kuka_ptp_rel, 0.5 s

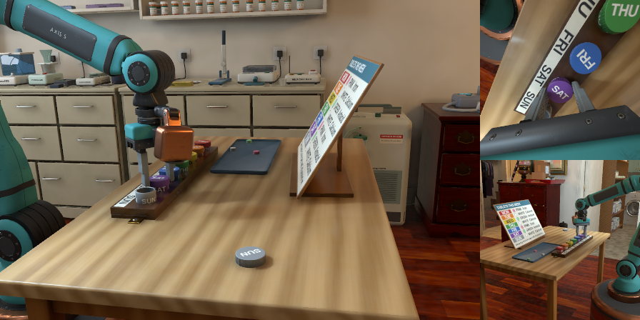R joints 23 -19 134 0 66 37, 400 -140 808, 0 0 -100, 87 50 0, 46. Camera 489 -1068 1091, 9 96 -26, 99 -10 -3

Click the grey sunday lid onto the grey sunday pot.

PTP_REL {A1 0.05, A2 -0.10, A3 -0.59, A4 -0.02, A5 0.66, A6 -0.05}
GRIP(55.1)
